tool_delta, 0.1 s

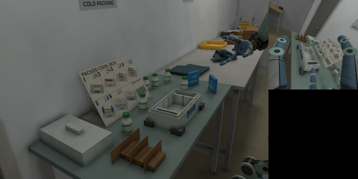R 473 256 1055, -86 7 -50, -50 -3 86, 142, tips 0 -82 147, 71 41 147, -71 41 147. Base. Camera 566, -2 38 93, 100 6 0

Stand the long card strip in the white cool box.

Rt500501500i499500500m501500500
